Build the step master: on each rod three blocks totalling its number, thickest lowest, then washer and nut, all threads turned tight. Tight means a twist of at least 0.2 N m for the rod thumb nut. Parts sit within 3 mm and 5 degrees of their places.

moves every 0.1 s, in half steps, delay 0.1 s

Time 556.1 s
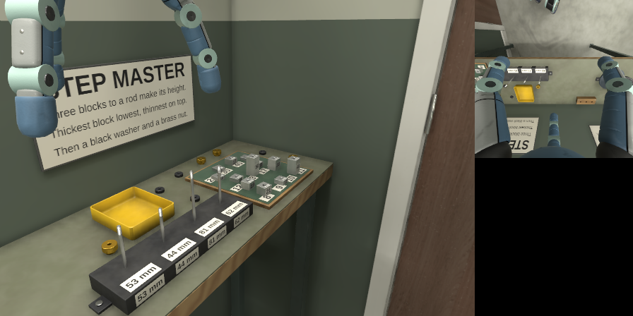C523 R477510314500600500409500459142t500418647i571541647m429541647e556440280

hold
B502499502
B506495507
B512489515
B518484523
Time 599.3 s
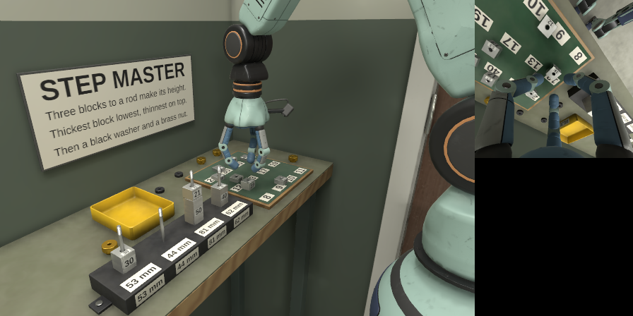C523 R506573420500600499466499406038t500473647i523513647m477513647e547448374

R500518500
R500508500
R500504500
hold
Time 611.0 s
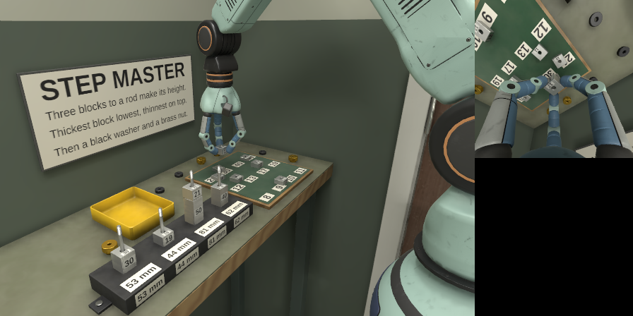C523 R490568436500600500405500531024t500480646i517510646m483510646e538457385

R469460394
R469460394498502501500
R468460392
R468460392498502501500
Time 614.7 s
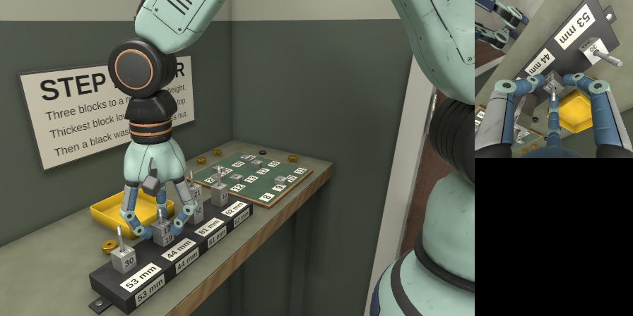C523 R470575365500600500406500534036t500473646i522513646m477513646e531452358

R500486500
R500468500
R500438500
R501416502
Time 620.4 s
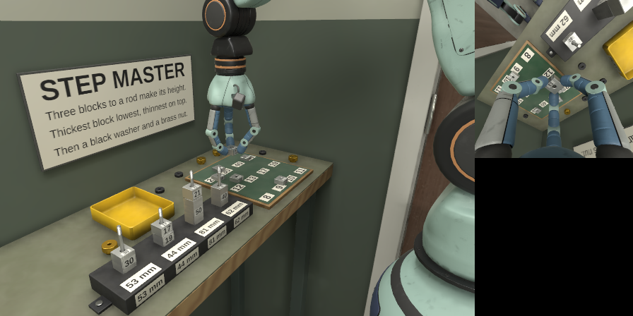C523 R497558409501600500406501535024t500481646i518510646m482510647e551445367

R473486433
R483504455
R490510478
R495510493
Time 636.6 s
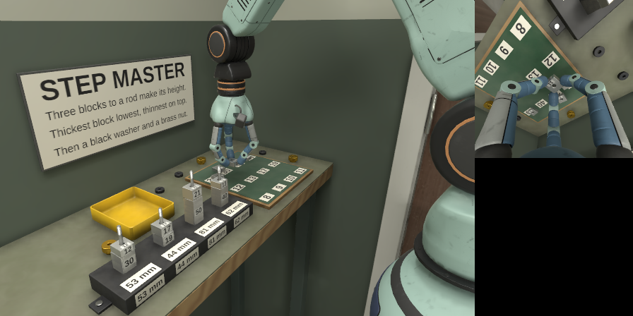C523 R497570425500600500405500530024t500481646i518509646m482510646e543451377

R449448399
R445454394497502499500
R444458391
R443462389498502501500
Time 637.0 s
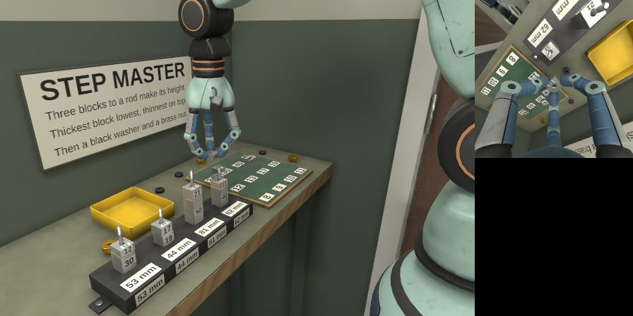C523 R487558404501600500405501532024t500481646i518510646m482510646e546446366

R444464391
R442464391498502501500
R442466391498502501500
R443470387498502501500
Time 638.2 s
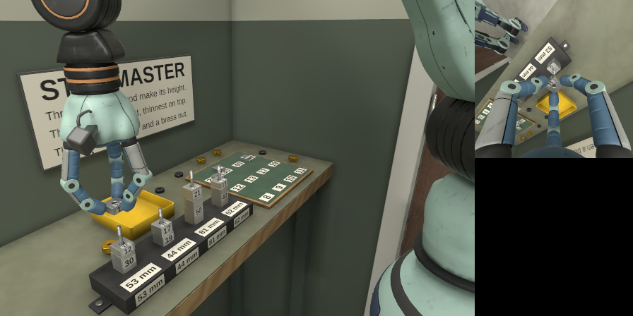C523 R459556350501600500406501535024t500481646i518510646m482510646e534449352

R500508500i487495494
hold
hold
R500504500500504500500
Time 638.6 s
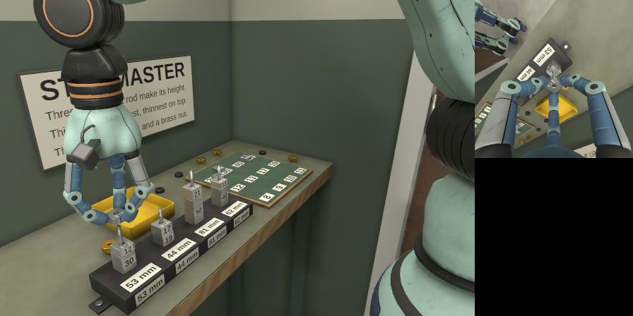C523 R459559350500600500406500535024t500481646i518510646m482510646e532450352

R500510500500506500500
R500512500
R500512500
R500514500
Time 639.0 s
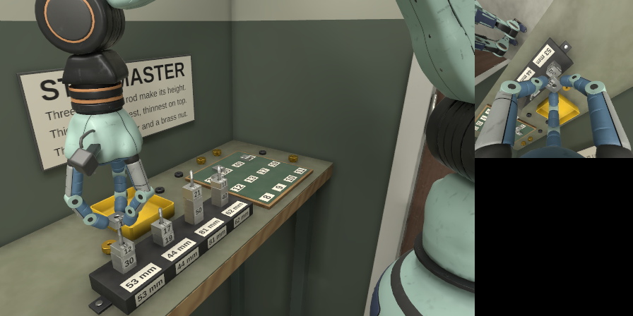C523 R459561350500600500407500537024t500481646i518510646m482510646e532451352

R500516500
R500524500
R500532500
R500528500
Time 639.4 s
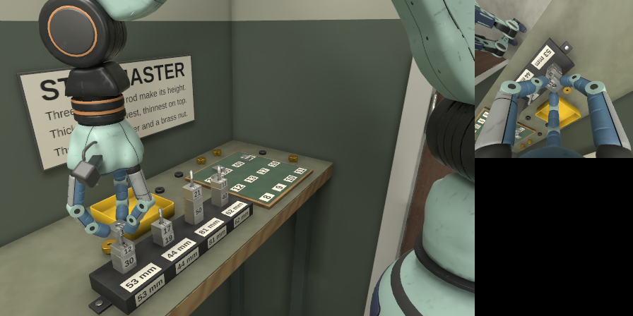C523 R459565350500600500407500537024t500481646i518510646m482510646e530452352

R500518500t500505498i490497496m510496496
R502508499t500502500i497499499m503499499
R500504500t500499500i501500500m499500500
R500502500t500497500i503501500m497501500
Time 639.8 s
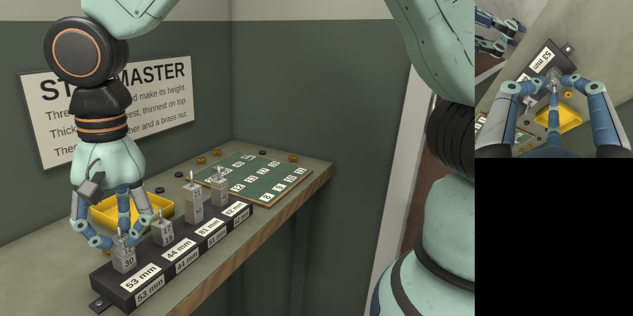C523 R459569350500600500407500537025t500480646i518510646m482510647e528453352

Rt500495500i504502500m496502500
Rt500493500i505504500m494504500
Rt500495500i504503500m496503500
hold
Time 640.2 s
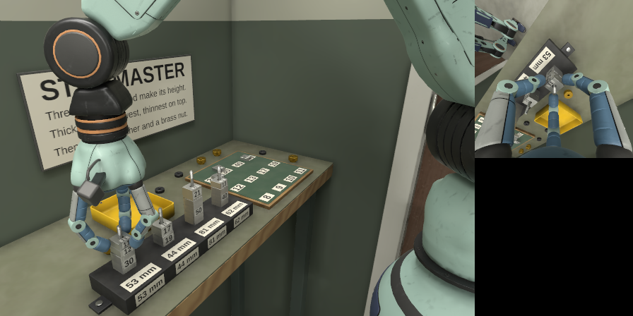C523 R459569350500600500407500537034t500475646i522512646m478512647e527453352

R500498500
R500486500
R500468500
R501448502
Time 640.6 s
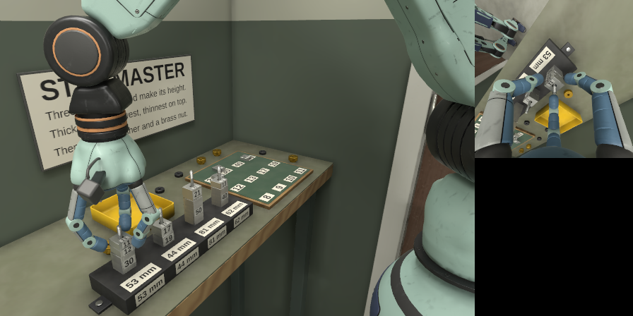C523 R459568350500600500407500537040t500472646i524514646m476514647e528453352

R504434509t500504500i496498500m505498500
R515436529
R524446553t500504500i496498500m504498500
R536464578i497498499m503498499
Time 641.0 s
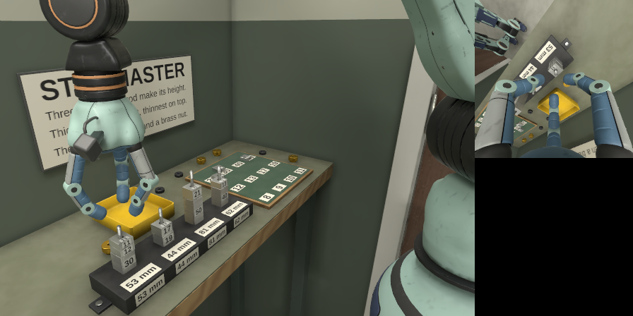C523 R461555352500600500407500537034t500475646i522513647m479513647e535449353

R546480598t500505498i493496497m507495497
R552494609t500501500i498499499m502498499
R553504613t500503499i495497498m505497498
R553510613t500498502i503502502m497502502
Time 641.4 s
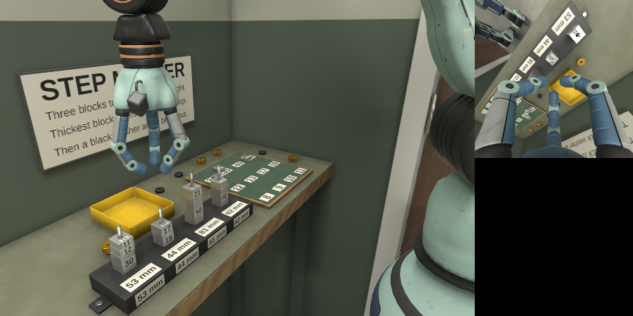C523 R470550372500600499407500537023t500479645i517510645m484509645e544445357

R553512613502498499500t500498501
R553512613
R552514611
R554514614
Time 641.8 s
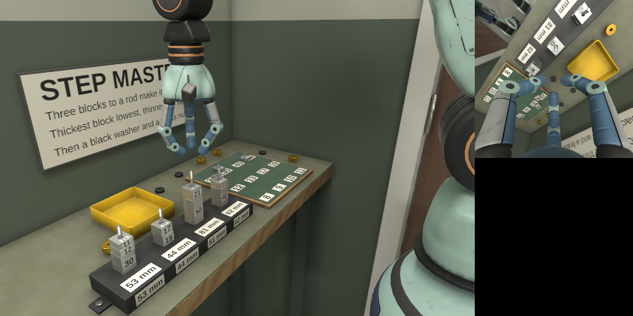C523 R481552397500600499407500536028t500478647i519511646m482511647e547445363

R554514614
R553514613
R553514613
R551512613
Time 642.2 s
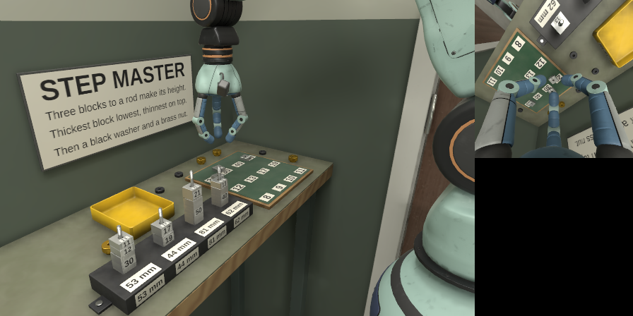C523 R493555421500600499407500536029t500477646i520511647m481511647e547447371

R550514611
R551514613502498499500
R553514613
R552520611
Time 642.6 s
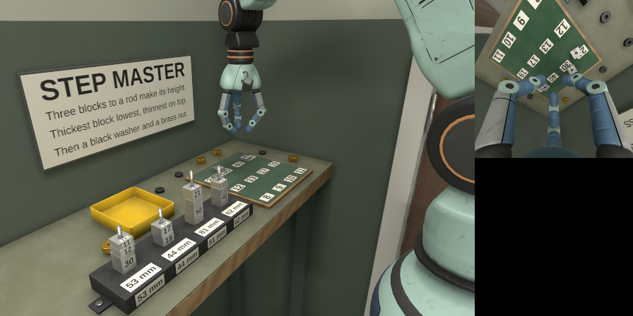C523 R504558446500600499406500535029t500477646i520511647m481511647e546453384

R552526609
R547536602
R540548590
R529560566
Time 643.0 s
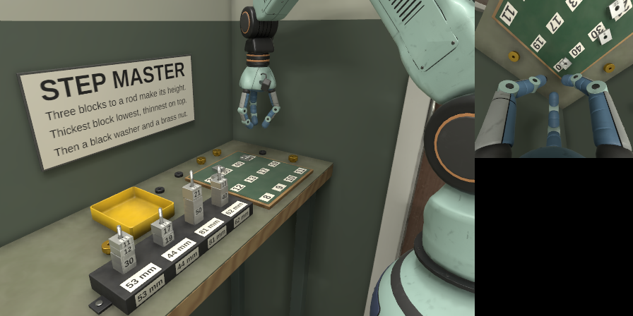C523 R515563469500600498406500535029t500477646i520511647m481511647e547462399

R518566542
R508562521
R502554506502500499500
R499536498
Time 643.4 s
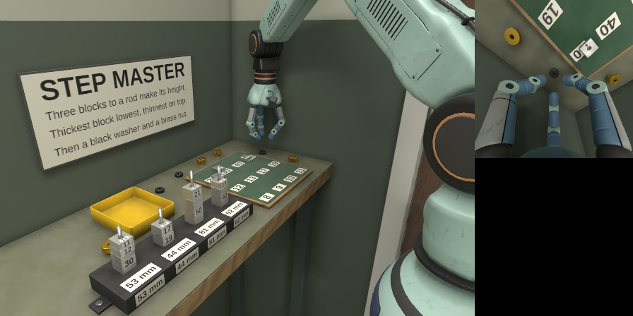C523 R520576480500600499406500535029t500477646i520511647m481511647e547472409

R499520498
hold
hold
hold
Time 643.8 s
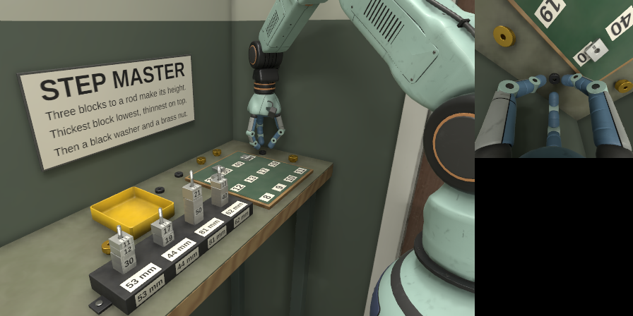C523 R520582480500600499406500535029t500477646i520511647m481511647e546474411

R500510500
R500520500
R498522501
R498518501t500504500i496498500m503498500
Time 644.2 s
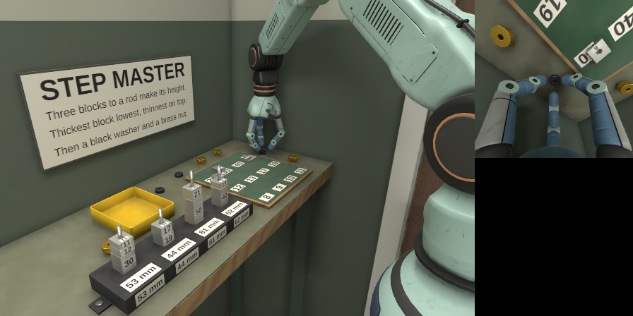C523 R520584480500600499406500535029t500477646i520511647m481511647e546475411

R500512500t500503499i496498498m505497498
R500506500t500503500i497498500m503499500
R494502502t500502500i497498499m504498499
R488500509i500500501m499500501
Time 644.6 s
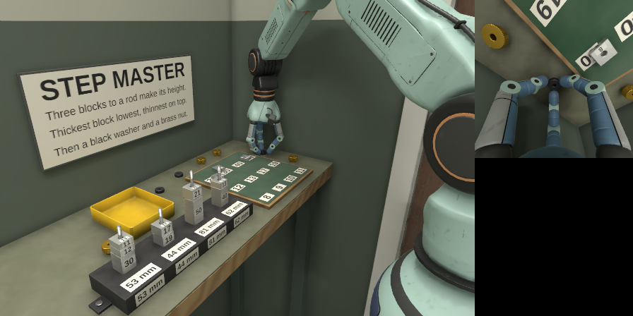C523 R520586480500600499406500535021t500480646i516510646m485509646e545476412

R477500517t500503499i497498499m503498499
R465500526t500500501i501500500m498501500
R453502533t500499500
R445500540i501501501
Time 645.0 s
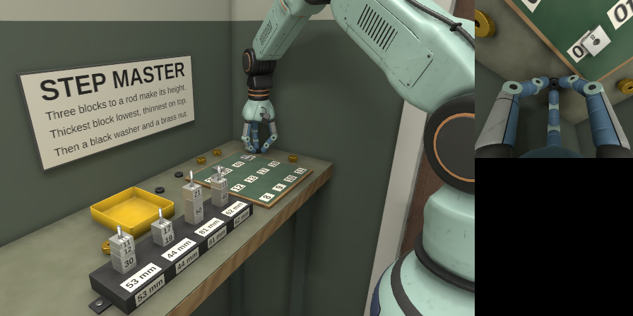C523 R515586483500600499406501535018t500482646i515509646m486508646e543480414

R445500540
R451500535
R465502526i499499499
R478502517t500502499i497498498m503499499
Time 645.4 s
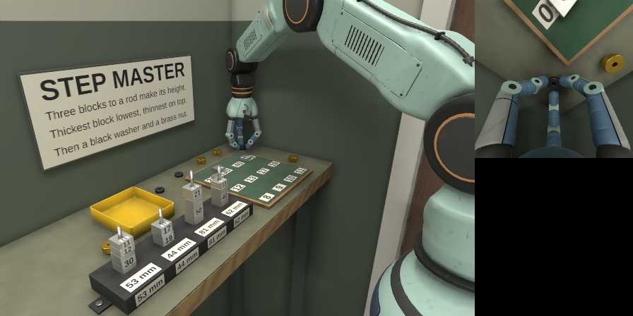C523 R503586491501600499406501535022t500481646i516510647m484509646e538492419

R490498508t500501500i498499499m501499500
R496496501t500498500i502501500m498501500
R500490500t500496501i505503501m496502501
R500482500
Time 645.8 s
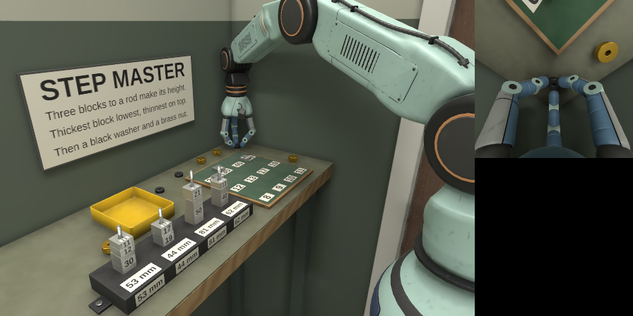C523 R500586494500600499406501535020t500481646i515509646m484509646e537496420

R500478500
R500480500
R500488500m499501500
R500496500
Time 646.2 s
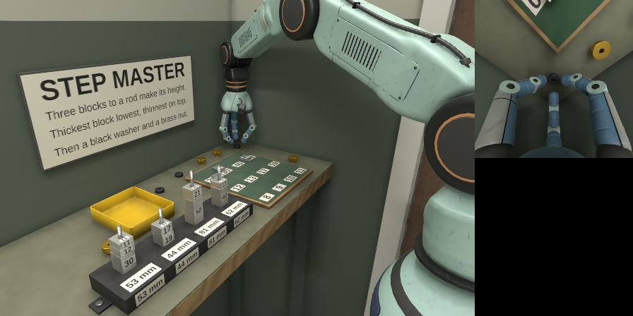C523 R500582494500600499406500535028t500478647i519511647m481511647e537494420

hold
hold
R501496491
R503492480
R506488464
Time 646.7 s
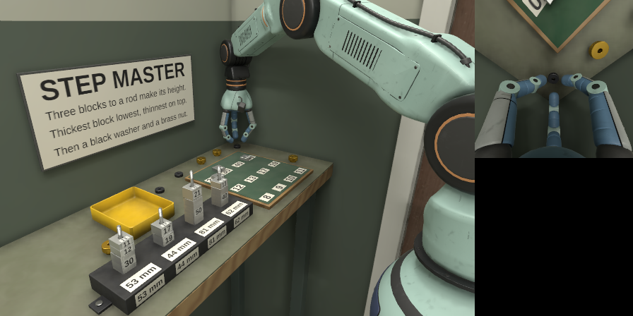C523 R500581493500600499406500535029t500478647i520511647m481511647e537493419

R507488455
R507498461
R505510474
R502512489
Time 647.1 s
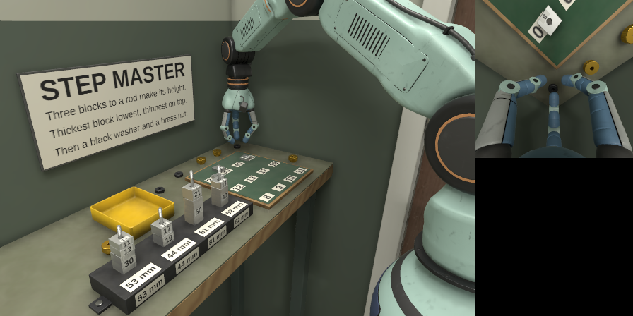C523 R502579485500600500406500535029t500478647i520511647m481511647e538483414

R501510497
hold
hold
hold
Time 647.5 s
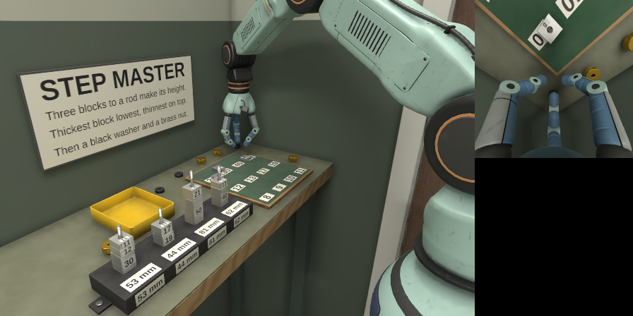C523 R502582483500600499406500535029t500478647i520511647m481511647e538483413

Rt500497501i503501501m497501501
Rt500482505i515508505m485508505
Rt500461505i533519505m467519505
Rt500452500i542525500m457525500
Rt500460495i537522495m463522495
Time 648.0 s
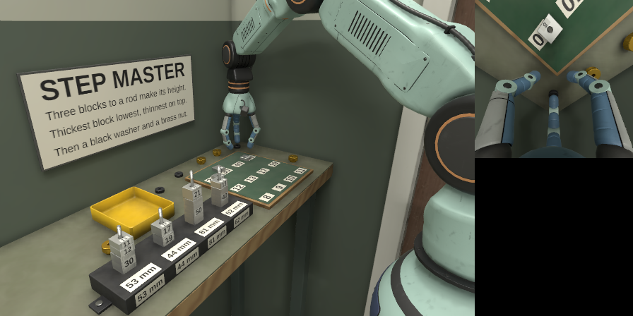C523 R502581483500600499406500535064t500459652i534519652m466519652e538483413

Ri522513494m478513494
Rt500490496
hold
Rt500498499
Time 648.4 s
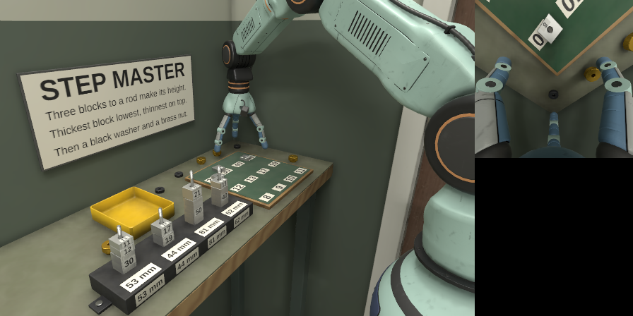C523 R502581483500600499406500535142t500419647i570540647m430540647e538483413

Rt500499500
R499500498t500506501i495497500m505497500
R498500494500498500500t500514500i490494500m510494500
R496498491500496500500i490494500m510494500
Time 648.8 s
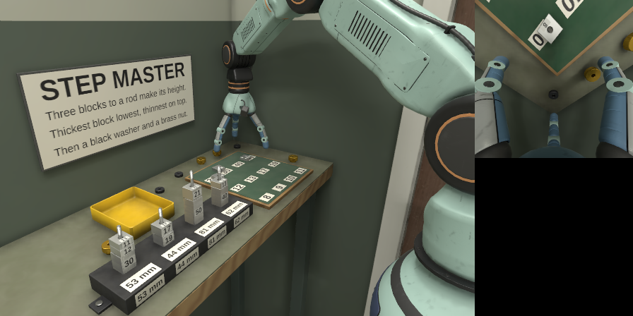C523 R502582483500600499406500535142t500419647i569540647m431540647e538483413

R495496481500494500500t500509500i491494500m509495500
R493494471500492500500t500506500i490494500m509495500
R490492461500486500500t500505500i490494500m510495500
R488492451500478500500t500505500i490495500m509495500
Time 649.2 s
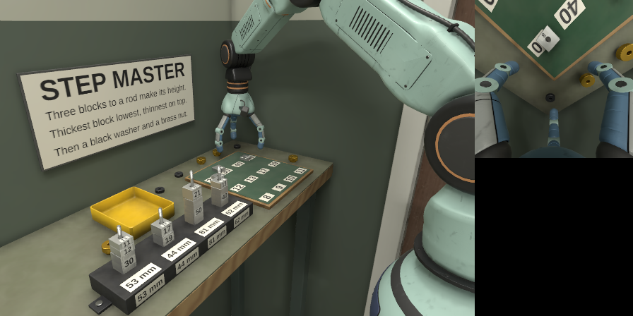C523 R501581479500600499405500531115t500433647i556532647m443533647e538480411

R485492444500472500500t500506500i490495500m509494500
R482490436500466500500t500508500i490494500m510494500
R482488434500462500500t500509500i490494499m510494500
R484488434499460498500t500509500i490494494m510494496
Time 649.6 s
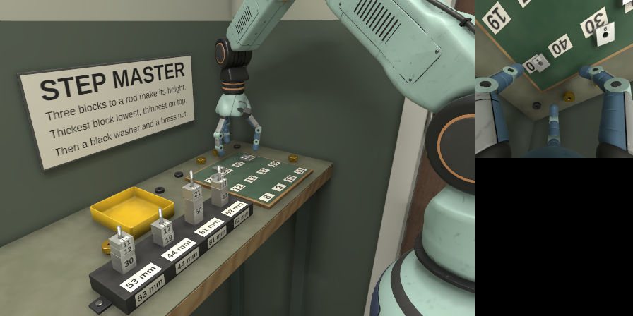C523 R498579467500600500401500511092t500441647i544526647m455526647e537472404

R484490435499460498500t500508500i490494490m510494491
R482490434498460501500t500508500i489494488m511493487
R484492434498462501500t500511494i490494491m510494489
R484494435500464500500t500512491i497498495m508496494
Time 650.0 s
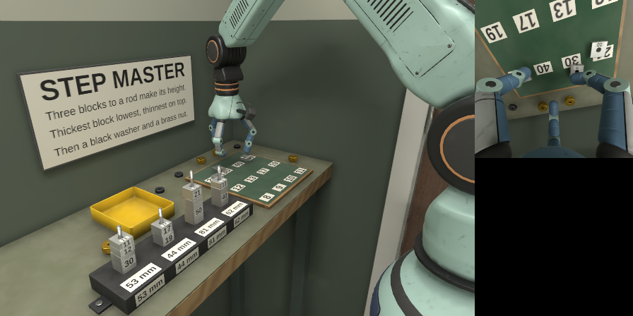C523 R494577452500600500402500480063t500452647i530517637m469518638e536465395

R483498438499468498500t500512488i498499498m503499498
R484502442497472499500t500512491i498499500m502499500
R487510449498478501500t500508497i499499500m501499500
R489514459500484500500t500498504i496498499m504498499
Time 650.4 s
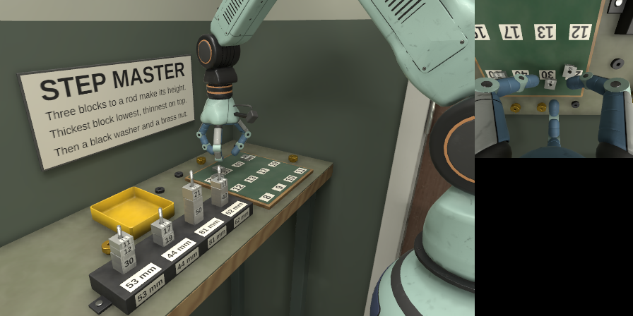C523 R491576439501600500410501456044t500468635i525515632m475514633e536460388

R494518472500492500500t500496503i499499500m501500500
R496520484t500500497
R499518492t500504495
R499514496t500504497m499500500
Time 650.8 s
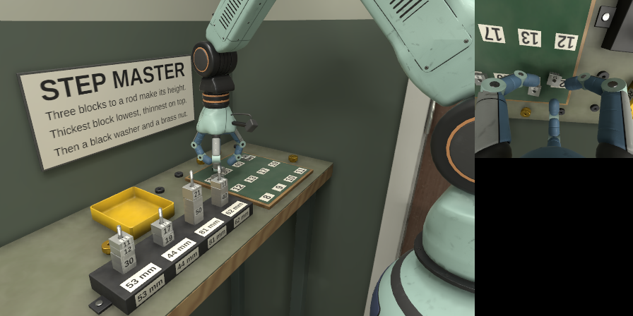C523 R489580432501600500413501450041t500468636i523513632m477513632e534460386

Rt500503499
R500504500500498500500
R500504500
R500504500
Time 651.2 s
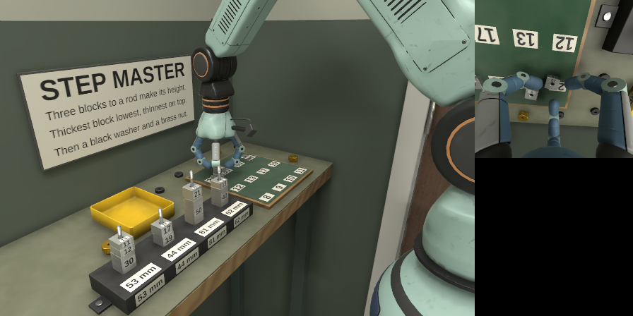C523 R489582432501600500414501449038t500472633i523513633m477513632e534461386

hold
hold
R500512500
R500522500
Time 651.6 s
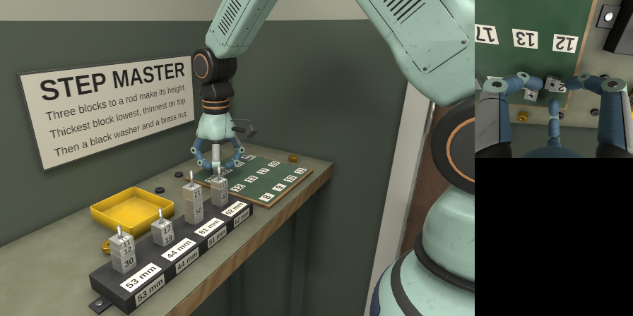C523 R489582432501600500414501449038t500473633i523513633m477513632e533461386

R501524502
R501520502500502500500t500505500i496498500m504498500
R500514500
R500508500t500504500i496498500m504498500
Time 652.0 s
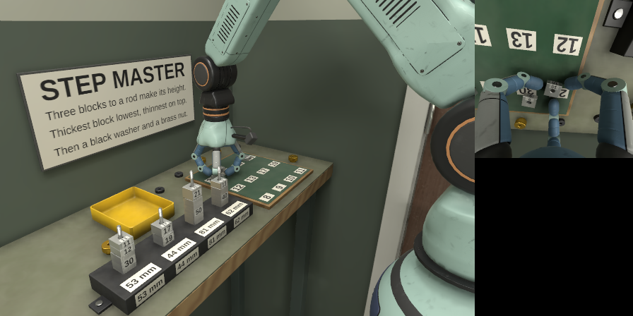C523 R489587432501600500414501450036t500474633i523513633m477513632e532463388

Rt500503500i496498500m504498500
Rt500503500i496498500m504498500
Rt500503500i496498500m504498500
Rt500499499i498499499m502499499
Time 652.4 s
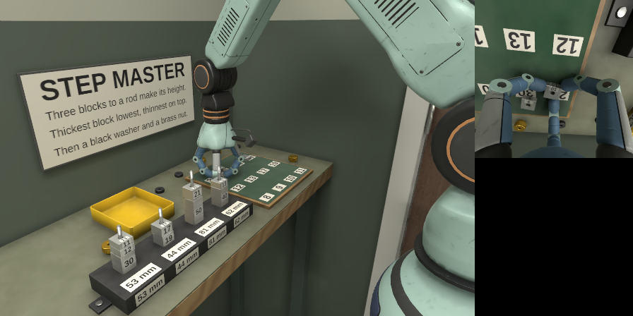C523 R489588432501600500413501450026t500479633i518510633m482511633e531463389

R500500500t500501498i496498497m504498497
R500496500
R499486498
R499470496500498500500
R498458490i497499499m502499499
